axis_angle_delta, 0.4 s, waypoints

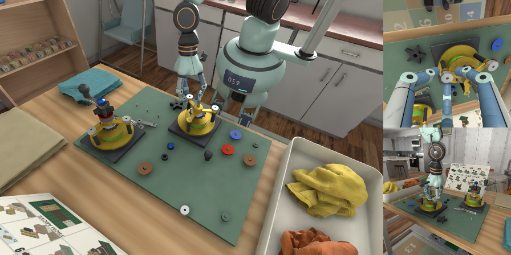R 342 -104 121, 11 18 -98, 61 77 21, 34, tips 0 -25 147, 22 13 147, -22 12 146. Base. Camera 821 136 553, -60 -27 -75, -49 87 8

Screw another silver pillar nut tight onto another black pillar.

position: 0.0 0.0 0.0; rotation: -0.16 -0.12 0.98 48.1; gripper: 2.4; thumb: 0.0 0.6 0.0; index: -0.5 -0.3 0.0; middle: 0.4 -0.2 0.0
base: 0.0 0.0 0.0
